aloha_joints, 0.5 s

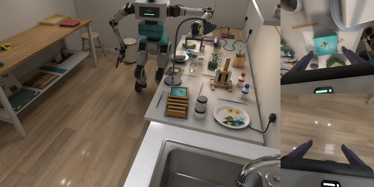R joints -27 53 -52 93 -4 -54 -20, 48 -427 430, 0 -34 -94, -100 0 0, 128. L joints 98 104 -107 122 -89 100 24, 204 461 817, -31 -3 -95, 8 -100 0, 126. Torso joints 287. Base. Camera 2095 562 1651, -76 -26 -60, -31 95 -2
[1.717, 1.816, -1.861, 2.137, -1.554, 1.751, 0.412, 0.98, -0.473, 0.923, -0.907, 1.625, -0.067, -0.945, -0.352, 1.00, 0.287, 0.000, 0.000, 0.000]

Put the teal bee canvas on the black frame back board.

[1.645, 1.808, -1.939, 2.124, -1.619, 1.615, 0.402, 0.96, -0.473, 0.923, -0.907, 1.625, -0.067, -0.945, -0.351, 1.00, 0.287, 0.000, 0.000, 0.000]
